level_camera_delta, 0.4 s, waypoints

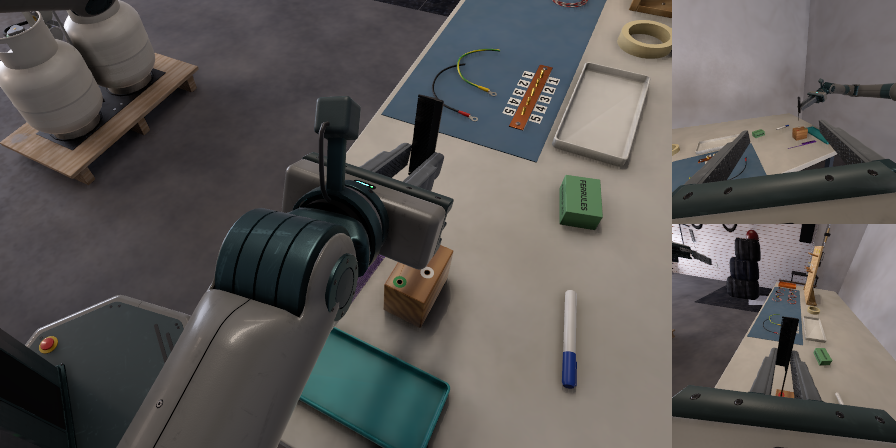R 62 368 358, 42 45 79, 88 0 -47, 25. L -113 296 843, 53 7 -85, -83 -17 -53, 128. Camera 1396, -5 79 60, 100 7 0

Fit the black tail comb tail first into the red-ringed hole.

R501504493511499494488 L500501501
